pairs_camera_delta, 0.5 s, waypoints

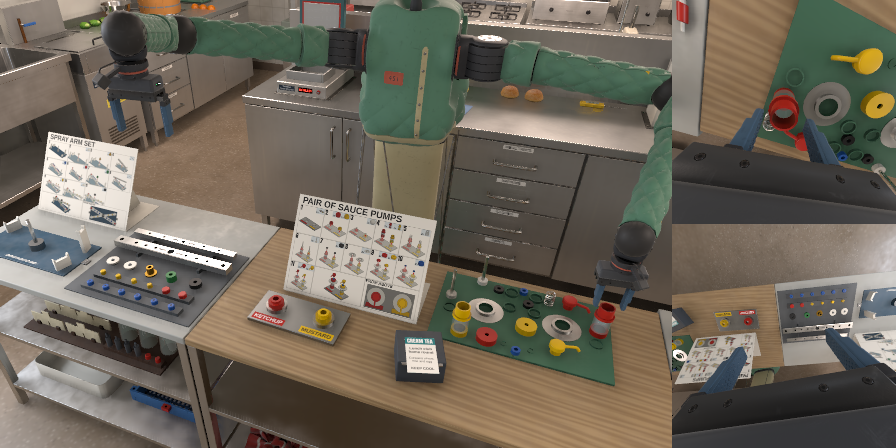R -437 -220 1165, 0 83 55, -97 -14 20, 110. L 731 211 1361, 0 84 55, -97 -13 20, 56. Base. Camera 1044, 0 -84 -55

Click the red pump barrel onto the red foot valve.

R: position x=+0 y=+0 z=+0 rotation rx=+0.0 ry=-0.1 rz=+0.1 | L: position x=+0 y=+25 z=+17 rotation rx=+0.2 ry=-0.2 rz=-0.1 | base forward=+0 left=+0 turn_left=+0.0
